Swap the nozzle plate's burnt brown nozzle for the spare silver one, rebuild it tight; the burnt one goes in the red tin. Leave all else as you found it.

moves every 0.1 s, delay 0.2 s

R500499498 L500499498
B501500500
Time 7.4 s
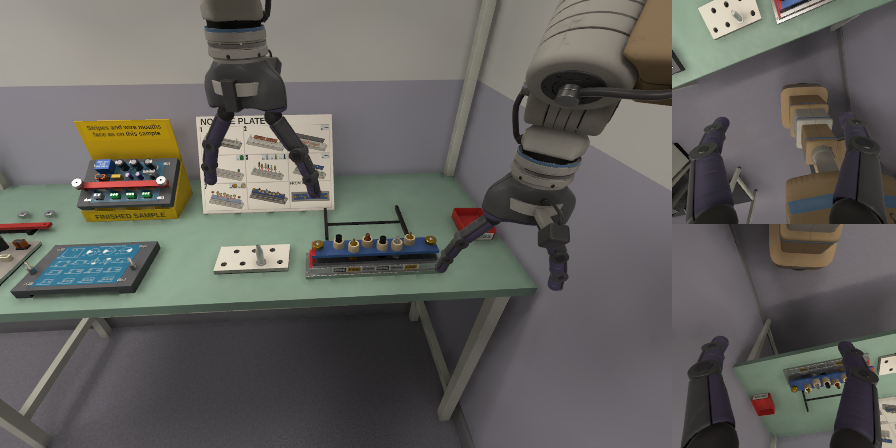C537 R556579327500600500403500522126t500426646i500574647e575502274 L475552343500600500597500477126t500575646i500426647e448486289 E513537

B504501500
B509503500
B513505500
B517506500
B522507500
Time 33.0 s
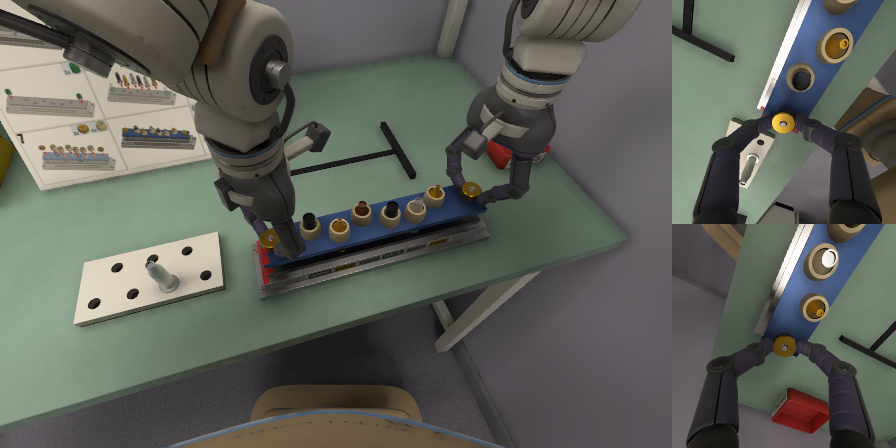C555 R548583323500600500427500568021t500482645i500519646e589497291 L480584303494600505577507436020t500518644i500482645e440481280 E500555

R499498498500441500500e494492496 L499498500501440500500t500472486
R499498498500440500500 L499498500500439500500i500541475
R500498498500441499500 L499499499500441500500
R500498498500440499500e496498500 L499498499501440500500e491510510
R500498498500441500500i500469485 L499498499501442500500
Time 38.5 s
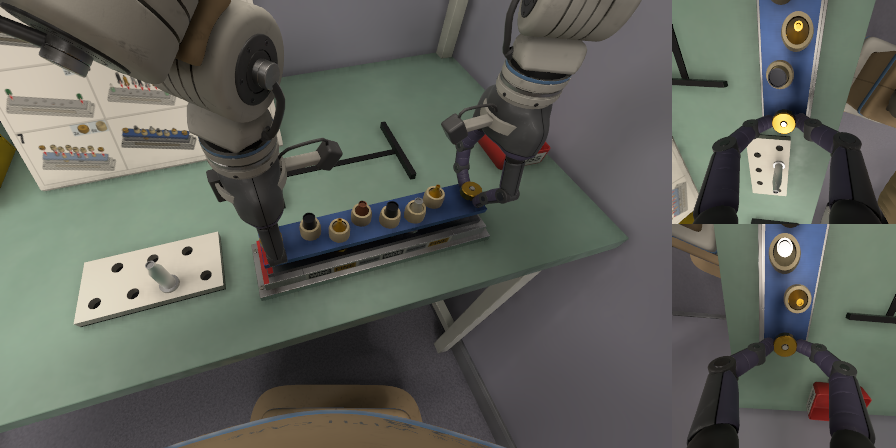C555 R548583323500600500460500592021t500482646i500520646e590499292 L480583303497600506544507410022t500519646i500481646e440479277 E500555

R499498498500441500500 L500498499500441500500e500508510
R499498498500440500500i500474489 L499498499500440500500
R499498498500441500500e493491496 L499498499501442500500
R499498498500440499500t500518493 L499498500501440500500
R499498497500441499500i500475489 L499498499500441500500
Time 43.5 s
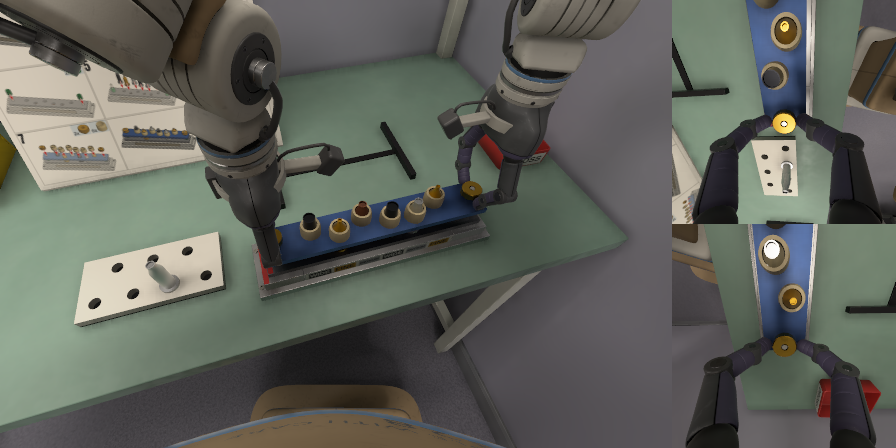C555 R548583323500600500479500598027t500478646i500522646e590498292 L480583303498600507523508403026t500522646i500479647e440478276 E500555

Rt500525488i500464482 Lt500484493i500524489
Rt500529484i500458475 Lt500484494i500523490
R499498498500489500500t500526487i500463479e498496499 L499498499500487500500t500483493i500524489e504500500
R499498498500470500500t500525488i500464481 L499498499500466500500i500526489
R499497498500454500500t500524489 L500498499500450500500
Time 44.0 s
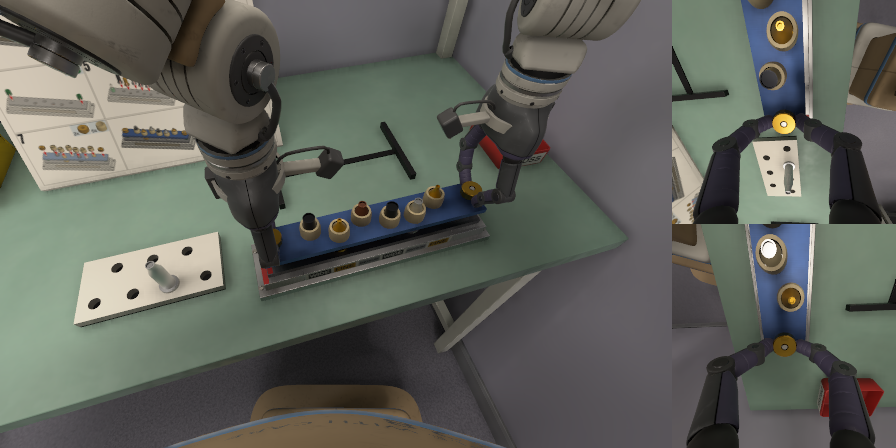C555 R548583323500600500477500597021t500482645i500519646e590498292 L480583303498600507524507403021t500519645i500482646e439478276 E500555

R498497498500444500500i500465482e494492496 L500498499500442500500i500525489
R498498498500441500500t500523489 L499498499501442500500
R499498498500440500500t500523490i500466483 L499498499501441500500t500484494i500524490
R499497498500440499500i500467483e493491496 L499499499501441500500e498509511
R499498497500440499500t500522490 L500498499501441500500i500523490
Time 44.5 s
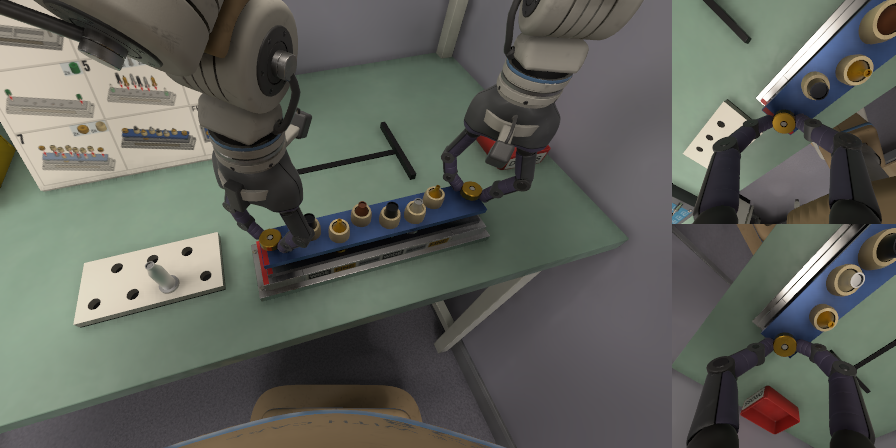C555 R548583323500600500409500541021t500482645i500519646e588494289 L480583303493600503594507466021t500519645i500482646e440481280 E500555

R499498497500439500500 L499498499500440500500t500485494i500522490
R499498497500438500500t500522490i500468484e497498499 L499499499500439499500i500522491
R500498497500439499500 L499498499500439500500i500521491
R500498497500441499500t500521491i500469485e497501501 L499498499500441500500t500486495e491510509
R500498497500440499500 L499499499500441500500
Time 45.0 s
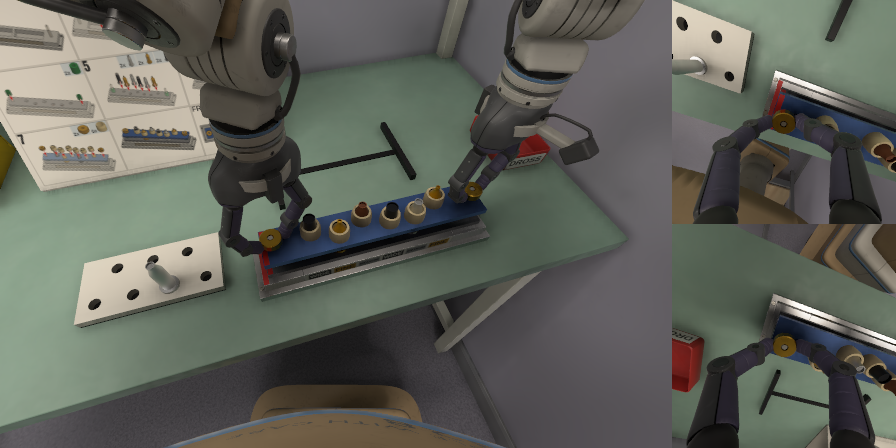C555 R548583323500600500424500435021t500481645i500519646e587491287 L480583303495600495572507570021t500519645i500482646e436487286 E500555

R500498497500440500500e499502502 L499498499500441500500
R500498498500439500500 L499498499500440500500
R501498498500439499500t500520491i500472487e499502502 L499499499500440500500
R501498498500439499500t500519492i500473488 L499498499500440500500
R501498498500439499500i500474488e499503502 L499498499500440500500i500521492e491507504
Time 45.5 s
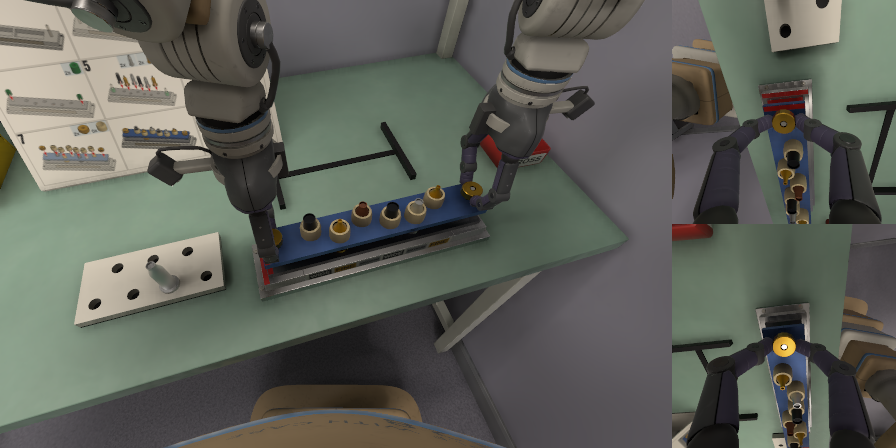C555 R548583323499600500524500403021t500481646i500519646e586491287 L480583303502600494469507595021t500519646i500481646e429492291 E500555

R501498498500439500500 L499498498500439500500t500487495
R501498499500440500500t500518493i500475489e499501502 L500498498500441500500i500520492
R501498499500440499500 L500499499500440500500
R501498499500441500500e499502502 L500499498500440500500
R500498499500443500500 L500498498500441500500t500488496i500519493
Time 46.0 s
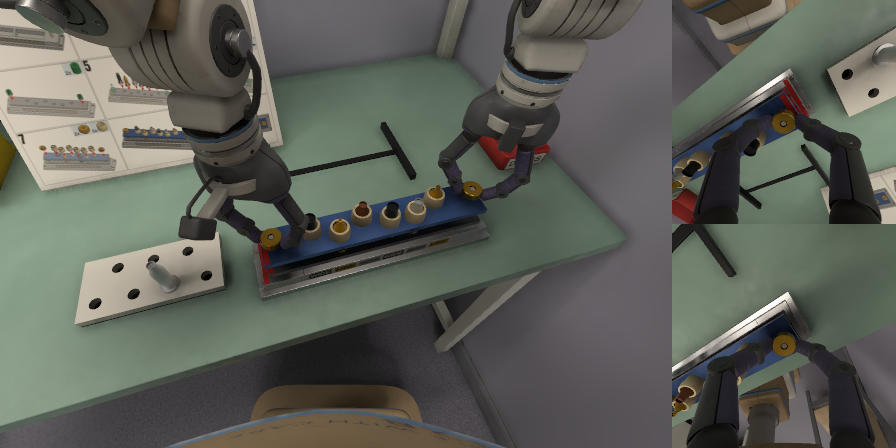C555 R548583323500600500598500481021t500481646i500519646e586491288 L480583303507600500401507513021t500519646i500481647e424497293 E500555

R500499499500448500500i500476490e499503502 L500499498500445500500e504502501
R500497499500460500500 L500497498500457500500
R500495499500482500500 L500495499500480500500t500489496i500518493e502495497
R499494499 L499495499500495499500e501494496
Rt500514495i500480492 Li500517494e499497498
